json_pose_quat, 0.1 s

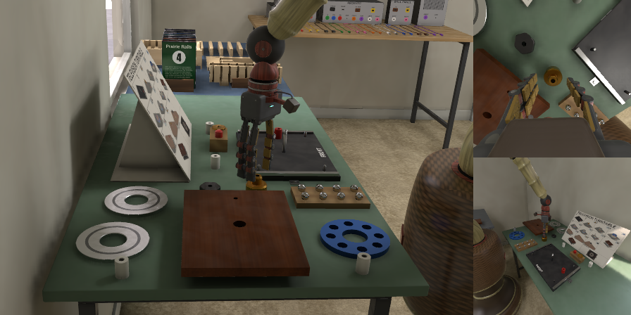R 545 57 78, 1 0 -100, -39 -92 -1, 66. Base. Camera 302 1187 577, 23 -89 -38, -96 -27 4
{"arm": {"position": [0.545, 0.057, 0.078], "rotation": [0.002, -0.980, 0.197, -0.003], "gripper": 0.066}, "base": [0.000, 0.000, 0.000]}

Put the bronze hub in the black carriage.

{"arm": {"position": [0.545, 0.054, 0.054]}}
